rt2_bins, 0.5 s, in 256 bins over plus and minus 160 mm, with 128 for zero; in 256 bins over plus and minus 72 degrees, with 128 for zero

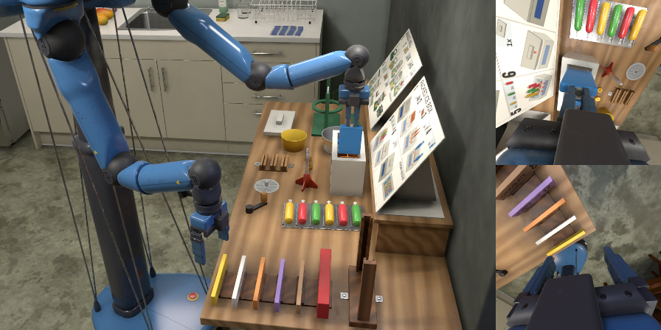R 520 -248 195, 0 0 -100, 0 -100 0, 94. L 628 417 275, 0 0 -100, -92 -39 0, 15. Base. Camera 1141 -1042 1063, -45 72 -53, 86 52 -3

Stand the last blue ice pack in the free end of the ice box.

0 128 128 128 128 128 128 0 129 126 97 128 128 128 255 128 128 128
